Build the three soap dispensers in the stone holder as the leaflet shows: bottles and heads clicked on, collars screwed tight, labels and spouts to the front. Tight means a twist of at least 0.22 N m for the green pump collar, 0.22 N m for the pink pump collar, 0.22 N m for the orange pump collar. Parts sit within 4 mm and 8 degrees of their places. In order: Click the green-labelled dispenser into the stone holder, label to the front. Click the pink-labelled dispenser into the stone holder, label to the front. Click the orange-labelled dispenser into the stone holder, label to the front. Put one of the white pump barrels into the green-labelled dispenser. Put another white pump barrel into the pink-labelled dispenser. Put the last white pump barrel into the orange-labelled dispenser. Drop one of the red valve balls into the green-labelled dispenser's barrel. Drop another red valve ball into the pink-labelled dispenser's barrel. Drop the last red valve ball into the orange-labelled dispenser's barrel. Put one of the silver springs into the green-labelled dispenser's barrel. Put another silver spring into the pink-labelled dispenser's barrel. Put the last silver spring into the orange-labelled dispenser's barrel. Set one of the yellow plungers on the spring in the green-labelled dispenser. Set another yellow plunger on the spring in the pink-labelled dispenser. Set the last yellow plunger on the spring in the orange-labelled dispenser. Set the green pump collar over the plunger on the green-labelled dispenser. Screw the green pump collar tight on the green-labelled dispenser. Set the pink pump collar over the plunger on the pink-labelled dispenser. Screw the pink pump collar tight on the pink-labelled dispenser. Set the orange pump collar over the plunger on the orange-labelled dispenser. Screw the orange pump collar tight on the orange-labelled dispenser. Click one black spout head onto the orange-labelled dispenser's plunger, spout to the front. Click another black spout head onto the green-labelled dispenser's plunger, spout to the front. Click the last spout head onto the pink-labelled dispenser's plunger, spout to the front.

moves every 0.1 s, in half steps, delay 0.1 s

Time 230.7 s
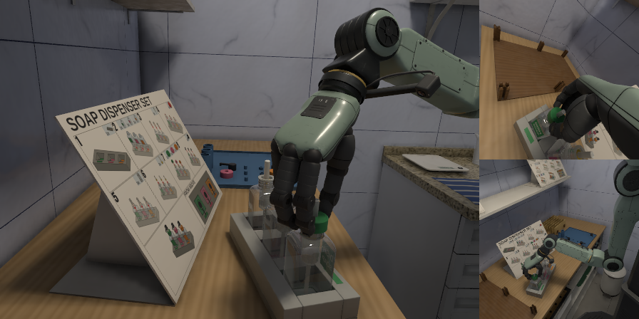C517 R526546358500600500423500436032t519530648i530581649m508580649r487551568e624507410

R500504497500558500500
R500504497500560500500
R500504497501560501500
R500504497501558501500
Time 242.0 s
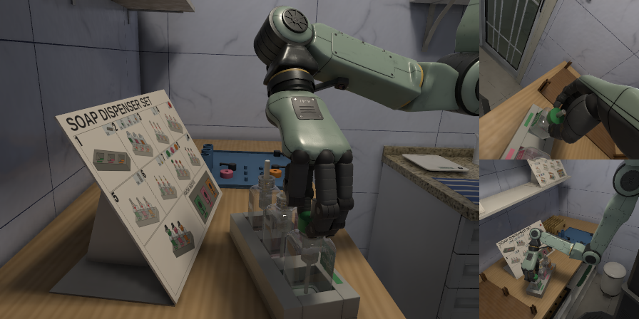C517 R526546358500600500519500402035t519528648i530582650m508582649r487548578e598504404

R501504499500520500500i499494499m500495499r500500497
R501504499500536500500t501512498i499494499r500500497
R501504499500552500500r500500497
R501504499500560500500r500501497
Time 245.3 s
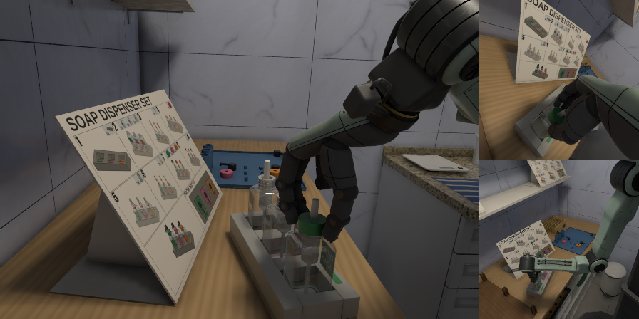C517 R526548358500600500447500585042t518525648i531586650m508586650r486551568e607504393

R500496500500480500500r500499507
R500496500500460500500r500500505
R501498501500440500500
R501500501500426500500r500500502
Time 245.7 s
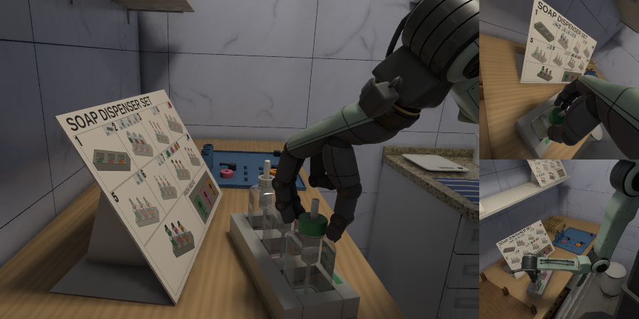C517 R526547357500600500434500575048t519523648i531589650m508590650r486549578e610505396

R501500501499422501500
R500500500499424501500
R500500500499430501500
R501500499499434501500
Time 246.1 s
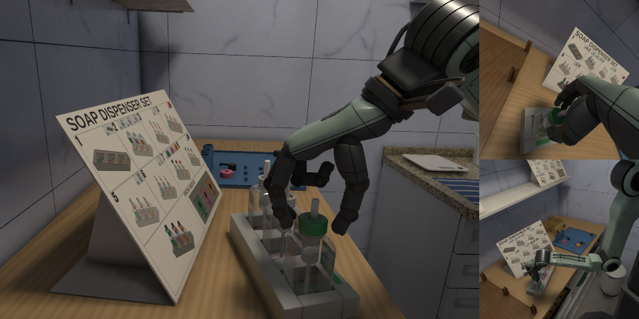C517 R526547358501600501404500528048t519522648i531589650m508590650r486549580e621507407

R501500499499436501500
R500500500497440500500
R499500501497442500500
R499500501499444501500
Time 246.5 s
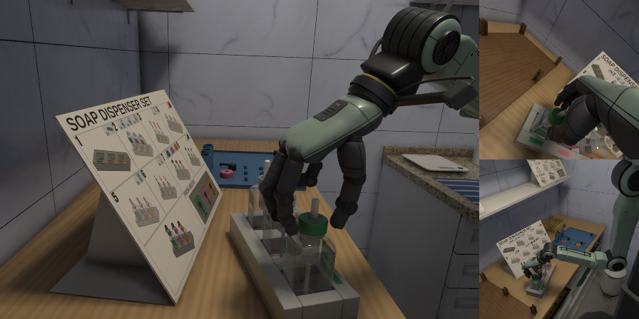C517 R526547357500600501402501480048t519522648i531589650m508590650r486549580e627507411

R500500500499444501500
R500500500500444500500
R500500500500442500500
R500500500500440500500
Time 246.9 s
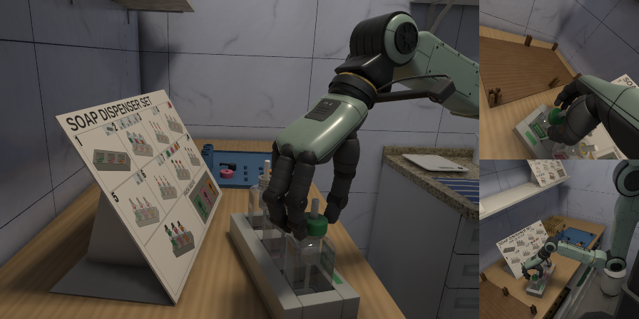C517 R526547358500600500419500441048t519522648i531589650m508590650r486549580e626507410

R499500501499438499500
R499500501499432499500
R500500500500428500500
R500498500501424499500
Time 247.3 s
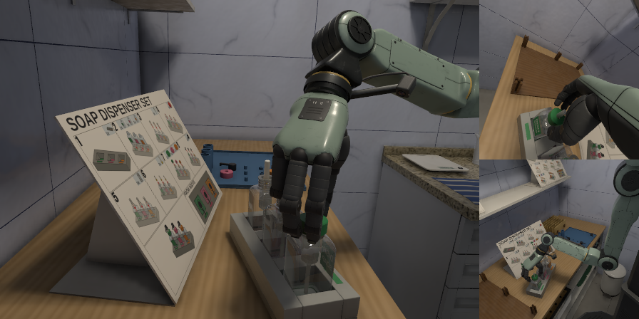C517 R526547358500600500456500410048t519522648i531589650m508590650r486549580e617507408

R500498500501420499500
R499500501501418499500
R499500501501424499500t500502500i500498500m500498500
R500500500500438497500t500505500i500494500m500495500
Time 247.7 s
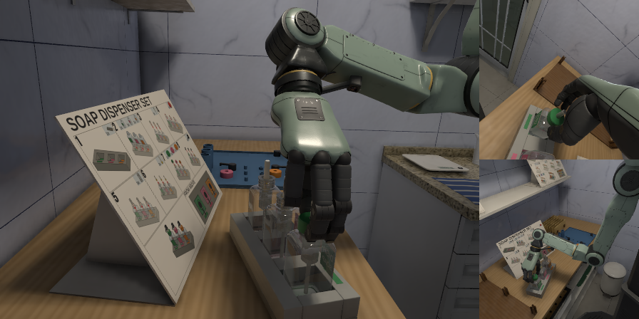C517 R526547358499600500514500401048t519522648i531589650m508590650r486549580e600504405

R500500500500456497500t500508500i500491500m500492500
R500500500501478499500t500510500i500495500m500490500
Rt500499500i500495500m500496500
Rt500499500i500499500m500501500
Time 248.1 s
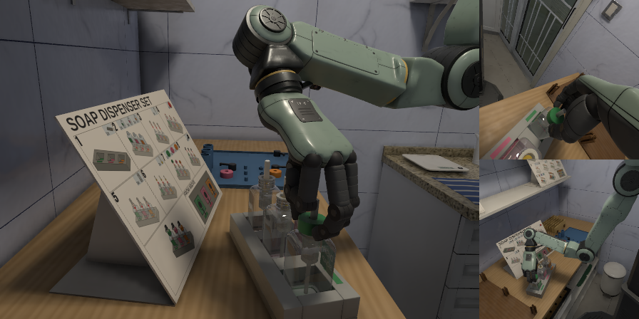C517 R526547358500600500547500412034t520528649i531582650m508582650r486549580e590501402

R503500500t501508498i499495499m500498499r500500498
R501500501500502500500t501517497i499492498m500493498r500500496
R500504500500514500500t501512497i499494498m500495498
R500508500500528500500t501510498m500497499r500500496
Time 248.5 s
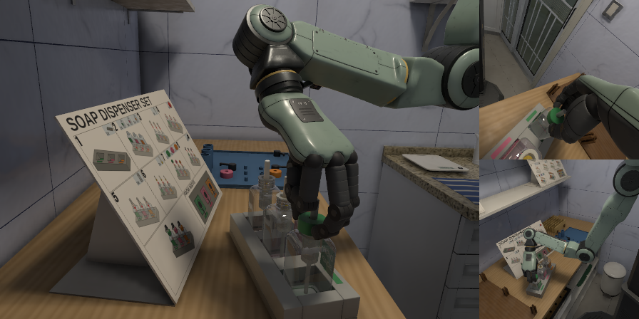C517 R526547358500600500546500411032t519529648i531580650m508580649r486549578e590501402

R500506500500544500500t501512498i499494499m500496499r500500497
R500506500500556500500t502514497i499493499m500495499r500500497
R500506500501562501500t502517496i499492498m500494498r500501497
R500506500501562501500t503519496i499491498m499493498r500501497
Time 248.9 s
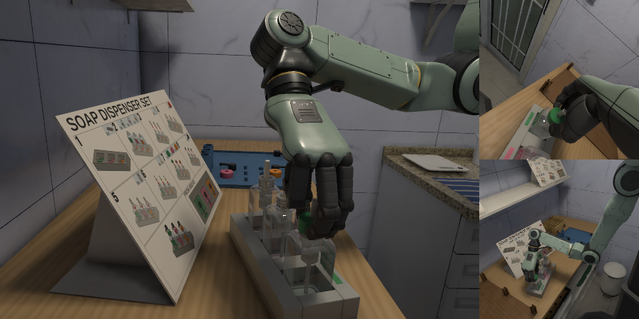C517 R526547358500600500518500402032t519529648i531580650m508580649r486549573e598504404

R500506500500562500500t503521494i499490497m499492497r500501497
R500506500500562500500r500501497
R500506500500562500500
R501504499500562500500t503521495m500493498r500501498
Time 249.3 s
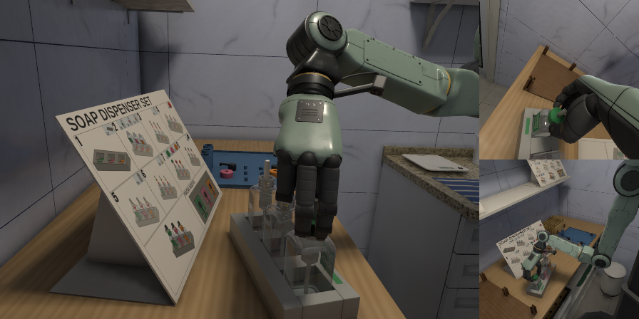C517 R526548358500600500472500404031t519530648i531579649m508579648r486550569e612506407

R501504499501562501500
R501506499501560501500
R501506499500560500500
R501506499500560500500
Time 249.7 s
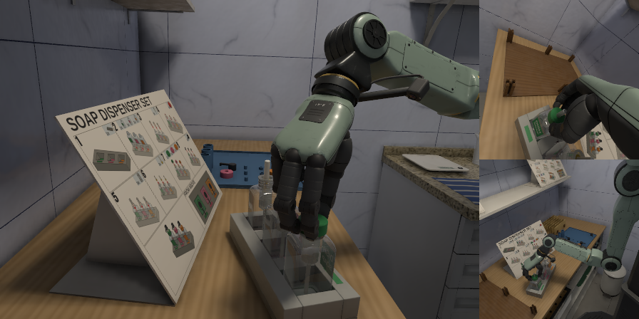C517 R526548358500600500432500427031t519529648i531579649m508579649r486551567e623507409

R501506499501558499500
R501506499501556499500
R501506499500556500500
R501504499501556501500
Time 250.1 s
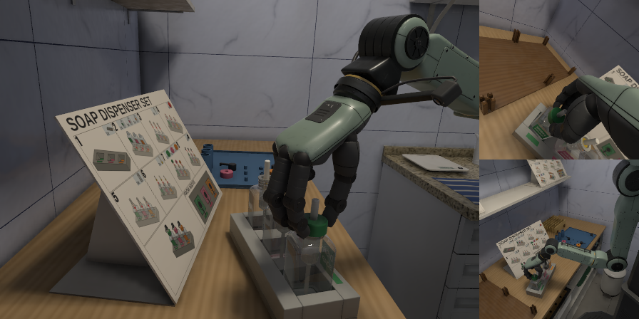C517 R526548358500600500407500462031t518529648i531579649m508579649r486551567e627507411

R501506499501558499500
R501506499501560499500
R501506499501560499500
R501506499501562499500
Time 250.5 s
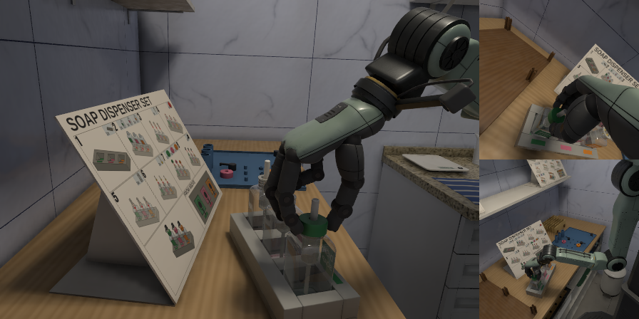C517 R526548358500600499400500505031t518530648i531579649m508580649r486551567e625507411

R501508499501562499500
R501508499501562499500
R501508499501554499500t508520495m500491497r500501500
R500508500500542497500
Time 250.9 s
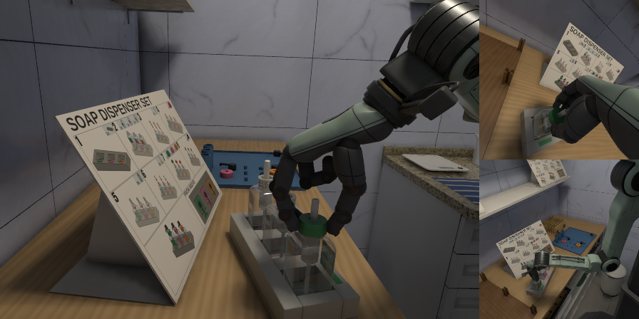C517 R526548358499600500413499548030t515531648i532579649m508581649r486551567e618507404

R501508501500526497500t511520495
R501508501501512499500
Rt513520495i497491498m499490497
hold
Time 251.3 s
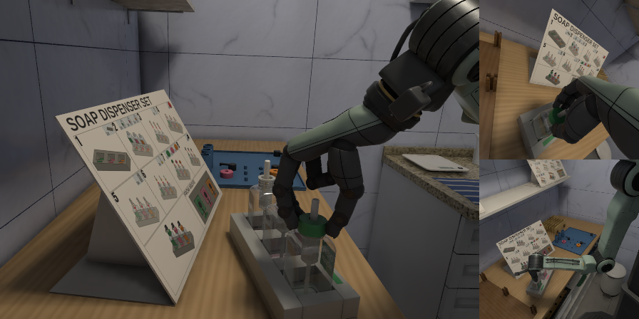C517 R526548358499600500424499565030t513531647i532579649m508581649r486552567e614506400

Rt514520495
hold
hold
Rt506509499i499495499m500496499
R499510499t499500500i500499500m500501500
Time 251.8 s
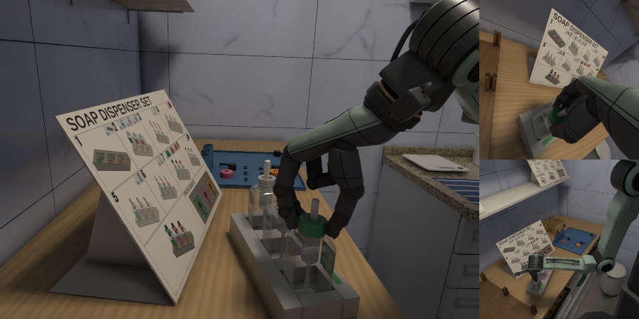C517 R526548358499600500424499565030t515531648i531580650m508580649r486552567e614506400

Rt499499500i500501500
R500510500m500501500
Rt500500499i500501500m500501500
R501504499t500499500i500501500m500502500
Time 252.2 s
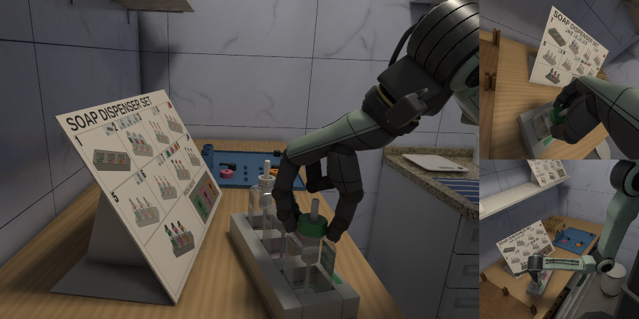C517 R526549358500600500424500565034t514528648i532582650m508582649r486552567e613506400

Rt501495500i500506500m500506500r500499501
Rt503494501i499509500m500507500r500498506
Rt504496501i499507500r500497508
Ri499503500r500497508
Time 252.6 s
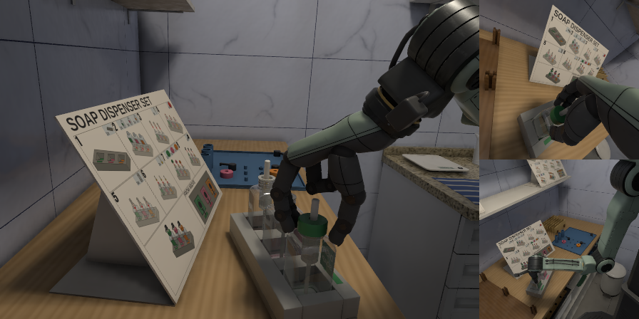C517 R526550358500600500424500565046t516524648i531589650m508589649r486550571e613506400

Rt502500500r500499506
R499482501t502500500i500499500r500500504
R499456501
R501428501
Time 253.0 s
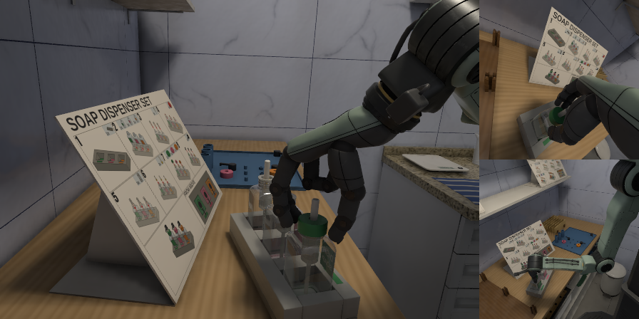C517 R526547358500600500424500566048t519523648i530590650m508590649r486548579e613506400

R501406501
R495404518501504499500
R489416546501508499500
R484450573499508499500
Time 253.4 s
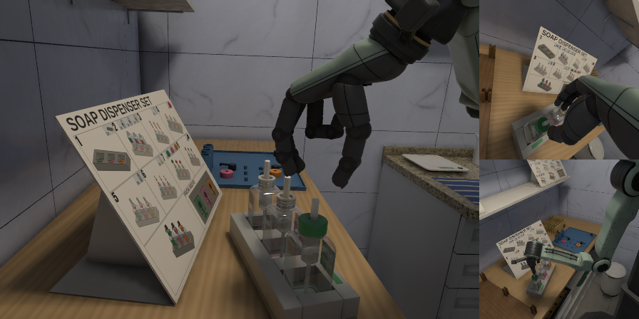C517 R526528361499600500426500567048t519523648i531589650m508590649r486549579e610505397

R479490594500510500500
R477516604501510499500
R477526604501510499500
R476530603501510501500
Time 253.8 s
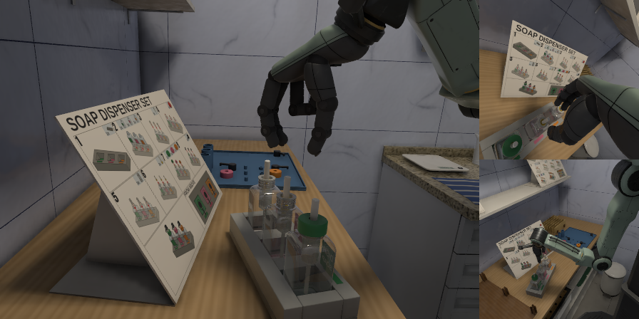C517 R521526381501600499431501572048t519523648i531589650m508590649r486549579e610506401

R475530601501510501500
R477530601501510501500
R477530604503510503500
R477530604501510501500
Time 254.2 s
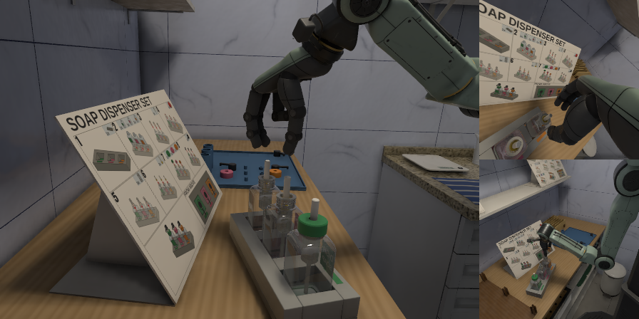C517 R516532403501600499436501577048t519523648i531589650m508590649r486549579e614507406

R479530603503510500500
R477530601503510500500
R476530603503510503500
R476530603503510503500
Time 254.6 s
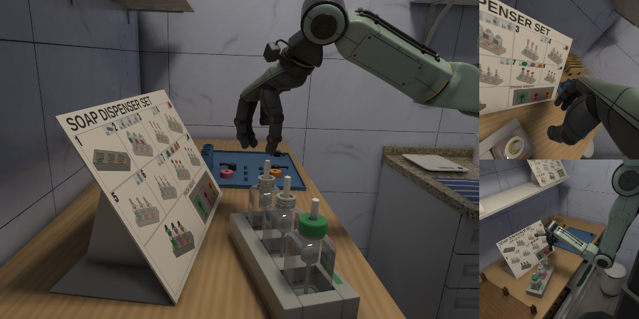C517 R511538425501600499442501581048t519523648i531589650m508590649r486549579e614507409

R477530604501510501500
R476528603501510501500
R476528603503510500500
R476530603503510500500
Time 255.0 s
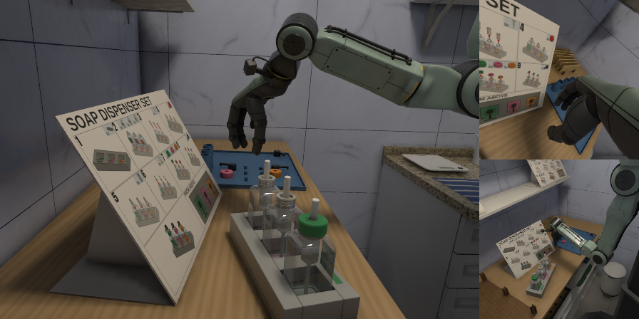C517 R506545448501600499448501585048t519523648i531589650m508590649r486549579e609506411

R476530603501510501500
R476528603503510503500
R476528603503510503500
R476530603501510501500
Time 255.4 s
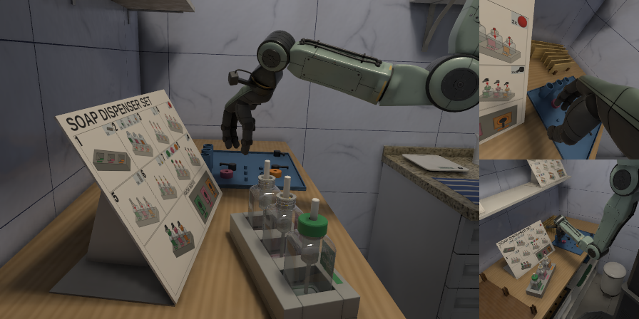C517 R501551470500600499454501589048t519523648i531589650m508590649r486549579e600504417

R476532603503510500500
R479544589503508500500
R484564570501508501500
R490568545
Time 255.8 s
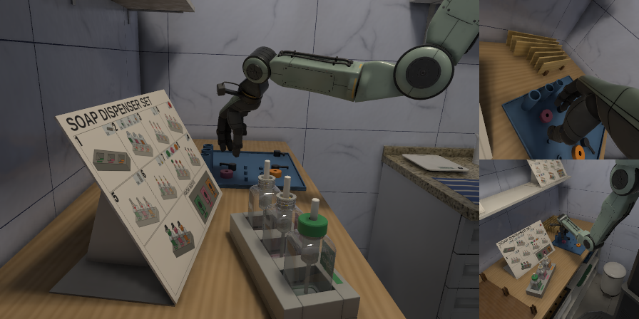C517 R496560491501600499460501592048t519523648i531589650m508590649r486549579e590500426

R495558518
R498538504
hold
hold
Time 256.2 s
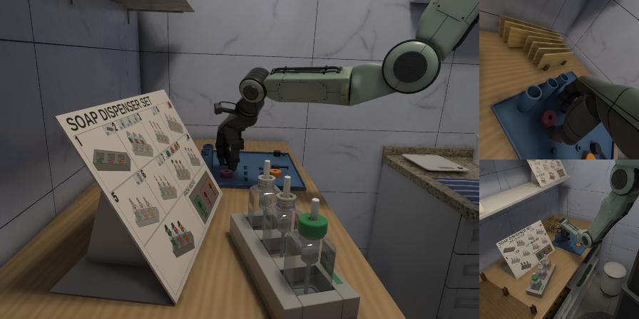C517 R495570495500600499461501592048t519523648i531589650m508590649r486549579e585498430

R500502497
R494514497
R490526495t500501500i500499500m500499500
R493528496t500505500i500495500m500496500
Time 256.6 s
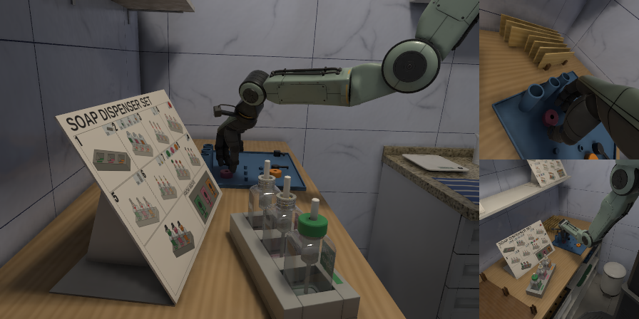C517 R494572495500600500461500592048t519523648i531589650m508590649r486549579e585497429

R497526497m500492500
R499514499t500504500i500495500m500496500
Rt500503500i500495500m500496500
Rt500503500m500497500
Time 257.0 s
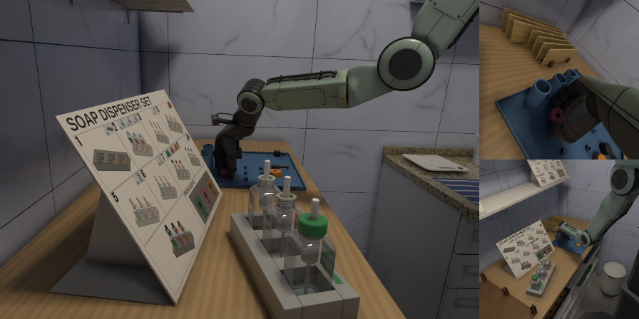C517 R493576494500600500461500592037t520528648i531584650m508584649r486549579e583496430

Rt500504500
Rt500503500i500499500m500501500
Rt500506498i500497499m500499499r500500497
Rt501509498i499496499m500497499
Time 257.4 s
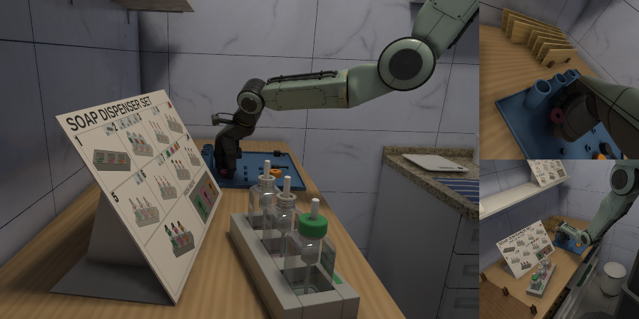C517 R493576494500600500461500592034t520529649i531582650m508583649r486549579e583496430

Rt501508498r500500496
R500496500t501509499i499494499m500495499r500500497
R501474499r500500497
R500450494500496500500r500501497
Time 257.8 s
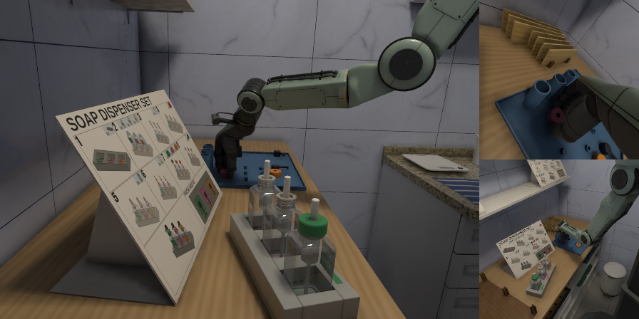C517 R493575494500600500461500592032t520530648i530582650m508582649r486549574e583497430

R502444482500484500500t501509498r500501497
R507452469500470500500
R510462458500464500500m500497499r500501497
R510472449500462500500
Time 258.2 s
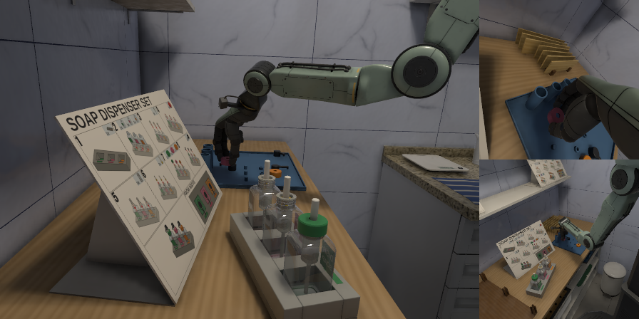C517 R494564489500600500448500585032t520530649i531581650m508581649r486550571e589500427

R510478444500462500500
R510480444499462499500r500501498
R510480444499462499500
R510478444499464501500
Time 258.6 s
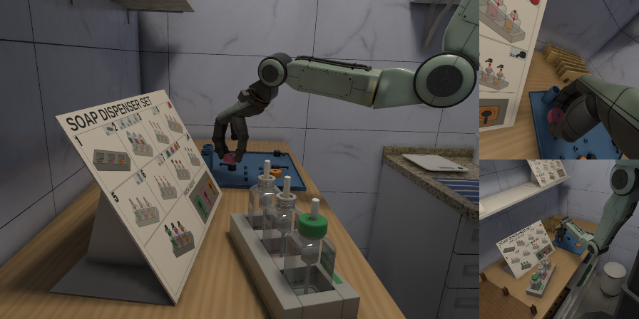C517 R497559477500600501426500567032t520530648i531581650m508582649r486551568e598503422

R511478445499464501500
R511480445497462500500
R510480444499462499500
R510480444499464499500
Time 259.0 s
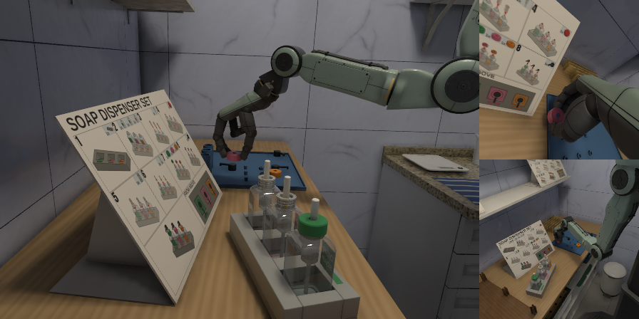C517 R499554465500600501410500543032t520530648i531581650m508582649r486551568e605505419

R510480444497464500500
R511480445497462500500
R511478445499462499500
R510478444499464499500
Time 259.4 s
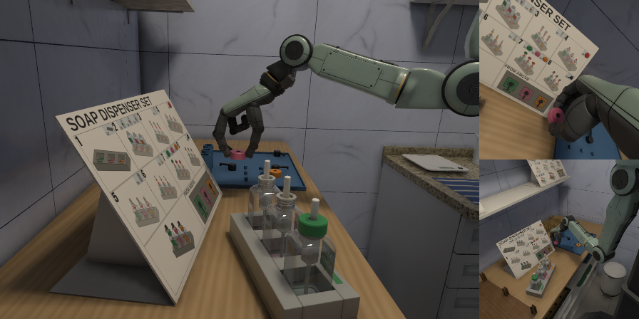C517 R502549453500600501401500517032t520530648i531581650m508582649r486551568e609506416

R510480444497464500500
R510480444497462500500
R510478444499462499500
R509478445499464499500
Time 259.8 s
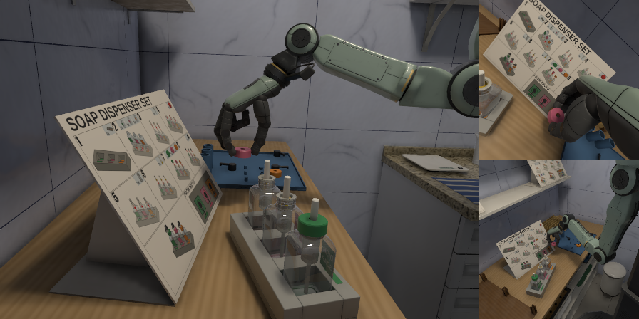C517 R504545440500600501401500488032t520530648i531581650m508582649r486551568e610506415

R509480445497464500500
R510480444497462500500
R511478445499462499500
R509478445499464499500
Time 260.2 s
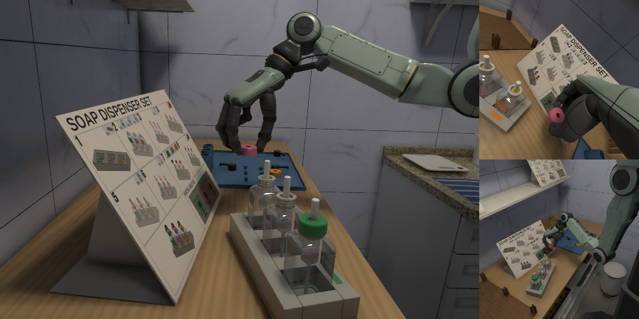C517 R506540428499600501408500461032t520530648i531581650m508582649r486551568e610506415

R509478445499464499500
R510478444499462499500
R510480444499462499500
R510480444499464499500
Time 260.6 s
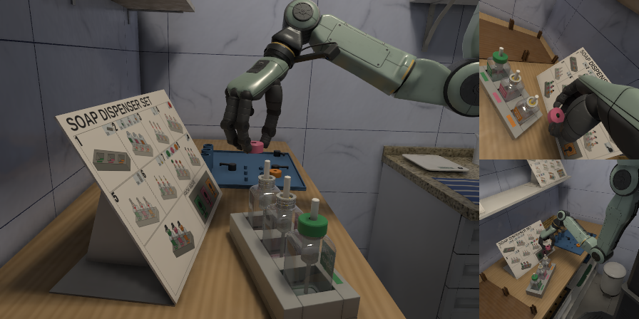C517 R509535416500600501423500437032t520530648i531581650m508582649r486551568e607506415

R510478447499464499500
R511478445499462499500
R510478444499462499500
R509478445499464499500
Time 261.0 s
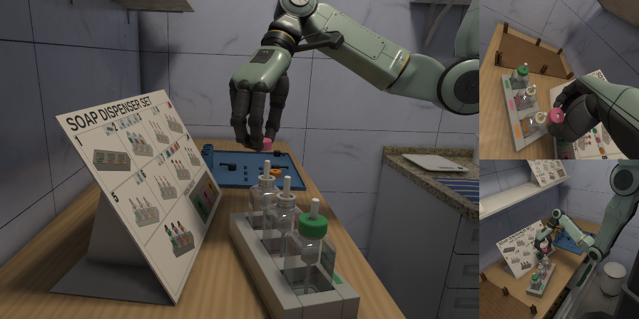C517 R511530403500600501444501417032t520530648i531581650m508582649r486551568e603505414

R509478445499464499500
R510478444499464499500
R510480444499464499500
R510484444499464499500
